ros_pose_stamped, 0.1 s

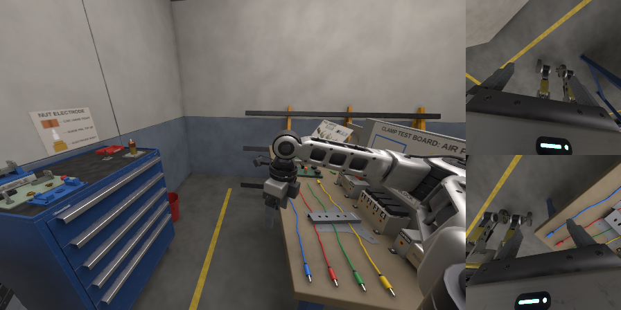R 348 -349 157, 0 1 -100, 32 -95 -1, 88. L 370 199 169, 0 0 -100, 0 -100 0, 110. Base. Head -33 22. Camera 118 -50 479, 78 -50 -37, -54 -84 0
right_pose: {position: {x: 0.3484, y: -0.3487, z: 0.1565}, orientation: {x: -0.987, y: -0.163, z: 0.001, w: 0.004}}
right_gripper: {position: 0.0885}
left_pose: {position: {x: 0.3698, y: 0.1993, z: 0.1688}, orientation: {x: 1.000, y: 0.000, z: -0.001, w: 0.000}}
left_gripper: {position: 0.1100}
base: {forward: 0.0000, left: 0.0000, turn_left: 0.000}
head: {pan: -0.569, tilt: 0.379}

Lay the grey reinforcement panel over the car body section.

right_pose: {position: {x: 0.3406, y: -0.4016, z: 0.1524}, orientation: {x: -0.976, y: -0.220, z: 0.000, w: 0.003}}
base: {forward: -0.0002, left: 0.0000, turn_left: 0.000}
